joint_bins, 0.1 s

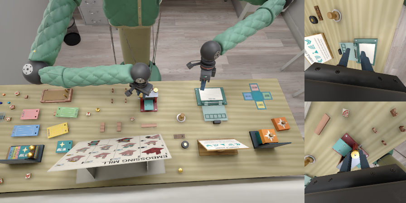R joints 66 26 -78 116 -110 100 118, 605 48 907, 0 -1 -100, -53 -85 1, 23. L joints 72 77 -82 135 -118 80 -48, 585 379 954, 30 8 -95, -91 32 -26, 32. Torso joints 696. Base. Camera 1026 57 1722, -42 5 -91, 5 100 4

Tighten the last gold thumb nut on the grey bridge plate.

127 128 129 128 128 129 136 32 128 128 128 128 128 128 128 75 128 128 128 128
